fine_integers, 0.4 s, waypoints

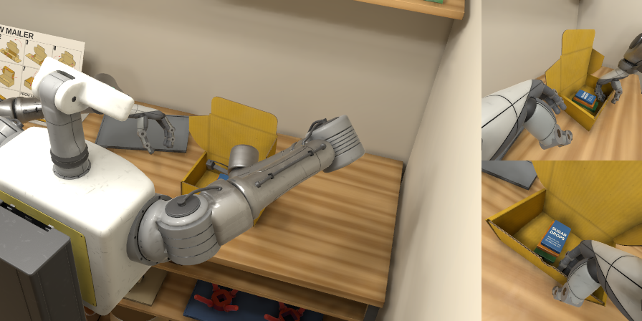R 546 -78 833, -36 3 -93, 92 16 -36, 27, tips 15 30 133, 25 72 135, 6 74 135, -11 73 131. L 563 184 942, -26 -51 -82, -91 41 3, 43, tips 14 -21 134, 25 -80 135, 7 -80 135, -11 -81 132. Base. Camera -522 -645 2111, 66 34 -67, 50 -86 6
54561,-7766,83297,-18372,-21440,3186,2709,1522,2970,13320,2469,7188,13497,632,7410,13522,-1092,7316,13128,56275,18365,94237,14156,-21602,4072,4291,1376,-2116,13391,2465,-8022,13520,651,-8032,13510,-1133,-8113,13151,0,0,0

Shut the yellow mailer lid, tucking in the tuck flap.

55072,-7645,80853,-18305,-21395,3288,1926,1571,3289,13410,2461,6621,13548,621,6682,13551,-1091,6724,13126,56266,18418,94314,14152,-21594,4075,4268,1373,-2097,13390,2550,-8032,13572,655,-8071,13515,-1137,-8165,13149,20,2,1
